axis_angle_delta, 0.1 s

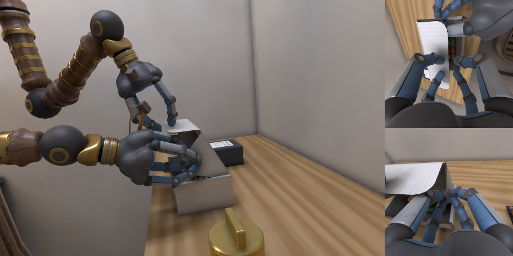R 619 -127 133, 92 21 -34, -12 -66 -74, 6, tips 0 -11 179, 13 2 179, 3 15 178, -11 1 179. L 559 -21 222, 38 1 -93, -64 -72 -27, 40, tips 0 30 179, 29 1 179, -1 -29 179, -30 0 179. Base. Camera 575 -656 319, 10 98 -19, 99 -12 -11

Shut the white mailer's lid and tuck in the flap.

right position: -0.5 0.0 0.1; rotation: 0.65 0.74 0.17 0.4; gripper: 0.8; thumb: 0.0 -0.1 -0.1; index: 0.1 -0.1 -0.1; middle: -0.1 0.2 -0.1; ring: -0.2 0.0 -0.1
left position: -0.2 0.0 0.5; rotation: -0.31 0.49 0.81 0.7; gripper: 3.9; thumb: 0.0 0.0 0.0; index: -0.1 0.1 0.0; middle: -0.1 0.1 0.0; ring: 0.0 0.0 0.0
